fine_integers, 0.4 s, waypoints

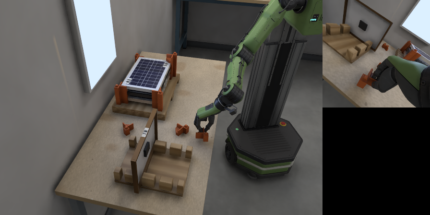R 464 -643 56, 7 -4 -100, -26 -96 2, 2, tips 15 39 124, 24 56 125, 7 56 125, -10 40 61. Base. Camera 1369 -974 972, -76 11 -64, 15 99 0
46435,-64280,5562,30847,-4106,1139,197,1521,3906,12386,2373,5571,12518,681,5635,12459,-988,4005,6107,0,0,0

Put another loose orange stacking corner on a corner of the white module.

47802,-68538,14562,30966,-4034,1175,31,1711,5764,11612,2183,4582,12125,576,4747,12065,-988,4054,5783,8,0,-7
